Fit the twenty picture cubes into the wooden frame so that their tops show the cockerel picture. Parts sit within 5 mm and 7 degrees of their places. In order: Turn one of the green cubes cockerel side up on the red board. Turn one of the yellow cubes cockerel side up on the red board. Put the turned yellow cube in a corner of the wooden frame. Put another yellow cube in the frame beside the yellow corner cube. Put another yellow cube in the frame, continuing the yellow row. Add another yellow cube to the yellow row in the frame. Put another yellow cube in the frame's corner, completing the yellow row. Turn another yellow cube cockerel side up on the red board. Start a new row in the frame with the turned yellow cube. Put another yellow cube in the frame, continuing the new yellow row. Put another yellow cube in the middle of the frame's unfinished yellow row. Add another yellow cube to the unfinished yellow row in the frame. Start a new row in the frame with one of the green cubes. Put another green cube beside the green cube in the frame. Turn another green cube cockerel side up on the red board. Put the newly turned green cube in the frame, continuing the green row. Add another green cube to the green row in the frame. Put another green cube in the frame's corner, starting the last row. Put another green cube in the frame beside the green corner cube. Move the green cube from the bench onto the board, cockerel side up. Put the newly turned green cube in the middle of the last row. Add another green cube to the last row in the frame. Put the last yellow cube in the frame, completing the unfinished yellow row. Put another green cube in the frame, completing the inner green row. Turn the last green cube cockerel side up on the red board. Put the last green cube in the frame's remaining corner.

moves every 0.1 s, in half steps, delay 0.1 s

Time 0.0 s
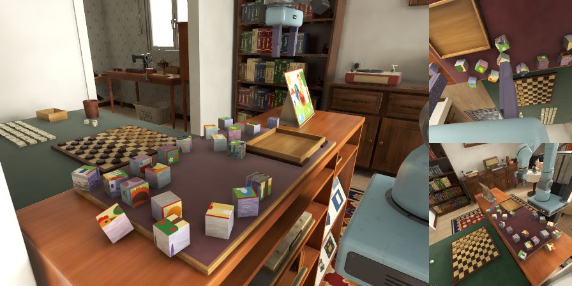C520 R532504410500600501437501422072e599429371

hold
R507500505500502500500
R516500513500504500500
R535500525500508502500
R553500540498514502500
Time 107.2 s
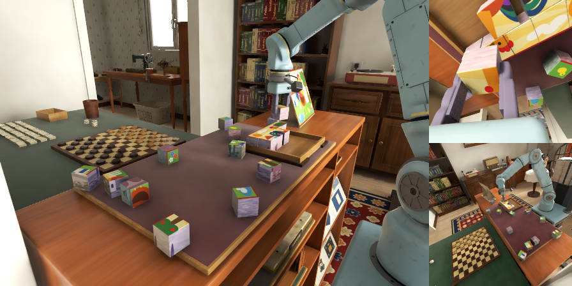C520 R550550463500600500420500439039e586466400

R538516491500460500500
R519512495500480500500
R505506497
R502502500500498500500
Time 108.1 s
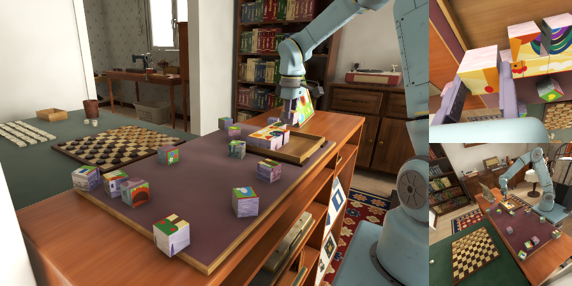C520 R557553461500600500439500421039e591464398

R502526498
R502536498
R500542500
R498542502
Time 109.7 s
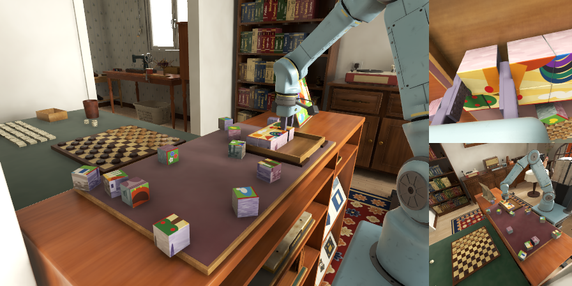C520 R554566459500600500439500421039e590468403

hold
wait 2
R500498498
R500496498
R498488498
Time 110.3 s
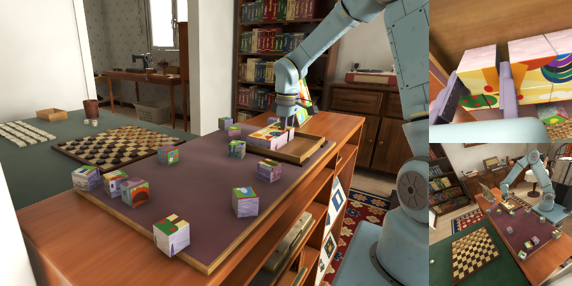C520 R554566459500600500439500421046e590467403

R500478500500500500496
R505466507
R510462514500500500483
R522474530
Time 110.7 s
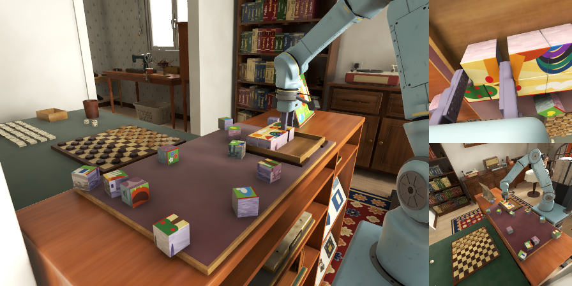C520 R554562459500600500439500421042e590466401

R532490543500500500480
R534508545
R527518536
R515532522
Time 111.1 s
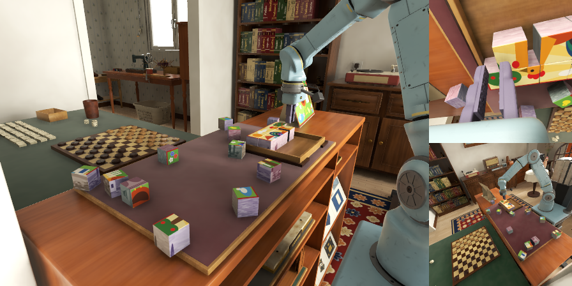C520 R560559467500600500439500421015e593468404

R505540507
R495530493
R492514489
R490504486
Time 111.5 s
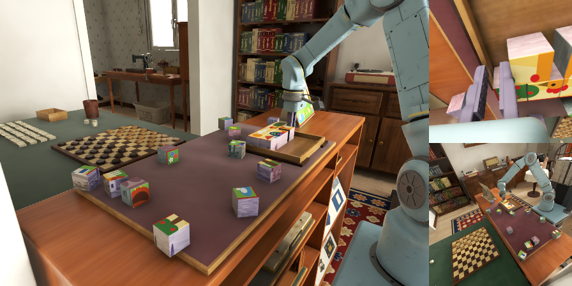C520 R562566469500600500439500421015e593470408

R490502486
R491500491
R495500495
hold
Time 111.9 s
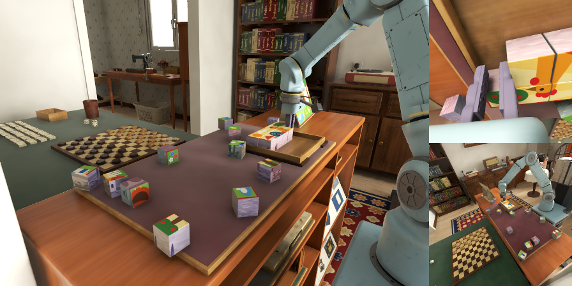C520 R560566467500600500439500421015e592470407

hold
hold
R502498502
R503496505
R503490505
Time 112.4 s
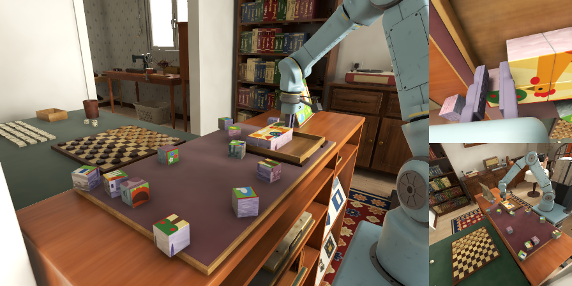C520 R560566467500600500439500421015e592470407

R502482502
R500464500
R497450495500498500500
R474452482500488500500
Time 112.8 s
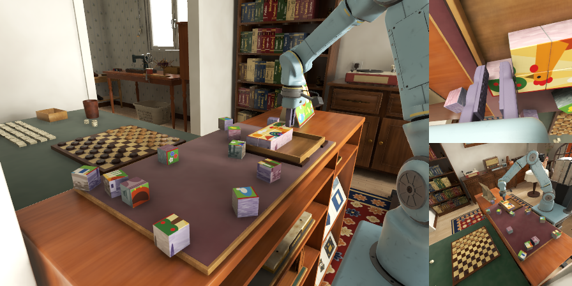C520 R560560467500600500439500421015e592468405

R448460468500478500505
R421472450500466500500e483488479
R406482439500458500507
R395490432500454500500
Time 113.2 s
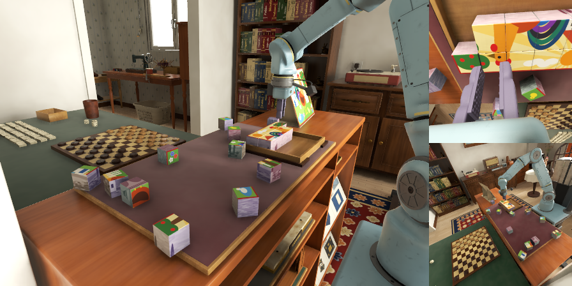C520 R547552459500600500456500410022e590465399

R393492431500452500504
R397490432500454500500
R397490434498456500503
R393490431498454502500
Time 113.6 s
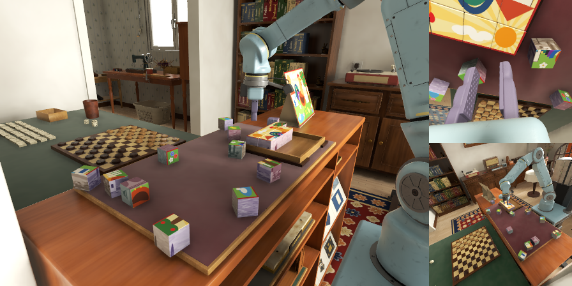C520 R524550444501600500490500400029e582465397

R399492434500454502503
R397494434500454500500
R395496432500454500504e445524516
R397500434500454502500e443528518
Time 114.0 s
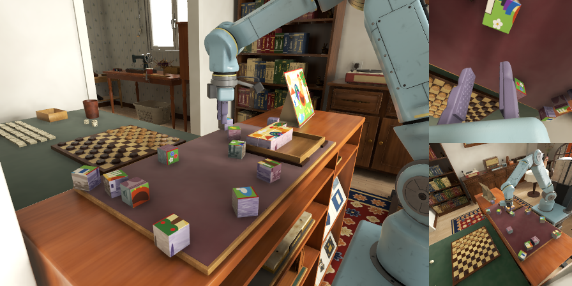C520 R501549429501600500525500403035e572467398

R397504434500454502503
R395510434500454500500
R399510434500454500503
R397510434500454500500
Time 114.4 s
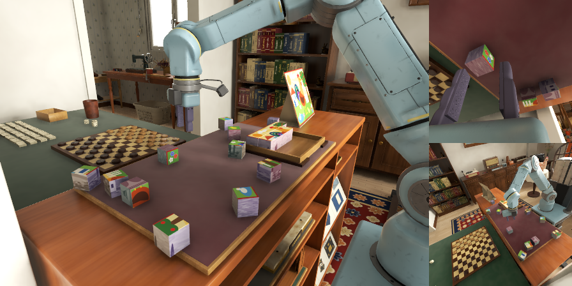C520 R478550414500600500557500418042e557475401

R395512432500454502503
R399512434500456502500
R397512434500454502503
R396514436500456500500
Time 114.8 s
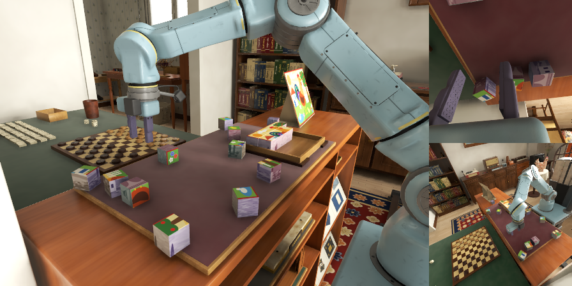C520 R455552400500600500582500443048e538485398

R402514437500458500500
R421518448500464502500
R441520463500474502500
R464518481500486502500
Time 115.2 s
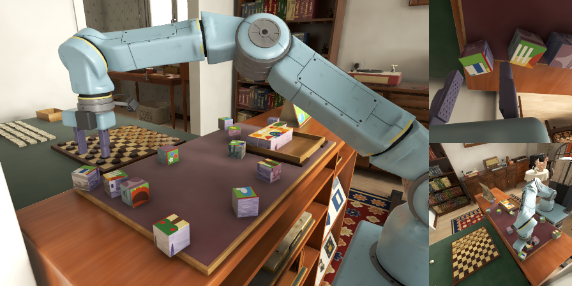C520 R436556387500600500595500470049e518500388

R483518491500494500503
R496508499500498500500
hold
hold
